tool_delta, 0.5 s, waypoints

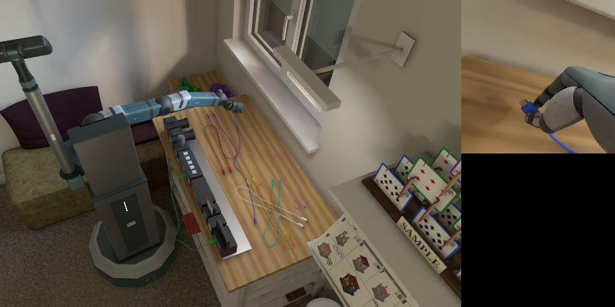R 95 1512 1681, -4 92 38, 99 0 11, 0, tips 15 36 124, 16 56 126, 6 45 63. Base. Camera 2351, 3 75 66, 100 -4 0

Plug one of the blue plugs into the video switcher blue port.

R492500518500500500500t504510498i502489496m500500500 B500500500
